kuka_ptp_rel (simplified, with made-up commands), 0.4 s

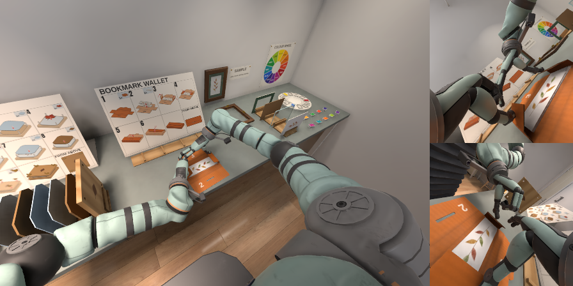R joints 46 46 -34 67 131 -93 -52, 517 -233 29, -4 16 -99, -2 99 16, 81, tips 13 -31 88, 18 110 89, 3 111 91. L joints 67 7 -91 81 -5 -79 127, 495 -170 53, 63 -30 -72, -65 31 -69, 1, tips 13 -15 104, 16 -27 66, 5 -30 61. Torso joints 251. Base. Camera 127 -47 578, 57 -41 -72, -53 -85 6

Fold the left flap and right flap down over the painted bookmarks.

R: PTP_REL {A1 0.54, A2 0.24, A3 -1.00, A4 0.25, A5 -1.55, A6 0.01, A7 1.11}
R: SET_thumb({thumb_x -0.6, thumb_y -0.1, thumb_z 1.4})
L: GRIP(1.5)
